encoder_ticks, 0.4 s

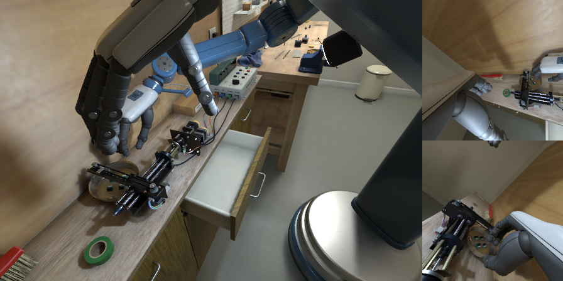R joints 37 30 -31 59 81 -35 -57, 945 -326 959, 36 13 -92, 72 59 37, 36, tips 22 38 177, 33 95 178, 9 95 178, -14 57 94, -30 55 85. L joints 50 1 -41 88 9 -96 42, 831 -68 1201, 0 0 -100, -100 0 0, 136, tips 21 15 175, 30 -148 177, 6 -149 178, -18 -150 173, -40 -147 146. Torso joints 630. Camera 838 216 1381, -22 -73 -65, -94 33 -6
2469,2390,1698,2714,2968,1651,1403,36,22,38,177,33,95,178,9,95,178,-14,57,94,-30,55,85,2611,2059,1578,3045,2147,954,2521,136,21,15,175,30,-148,177,6,-149,178,-18,-150,173,-40,-147,146,630

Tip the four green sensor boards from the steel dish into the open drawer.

2469,2382,1704,2702,2979,1657,1377,36,22,37,177,33,95,178,9,95,178,-14,56,94,-30,55,85,2612,2058,1578,3043,2148,954,2520,136,21,15,175,30,-148,177,6,-149,178,-18,-150,173,-40,-147,146,630
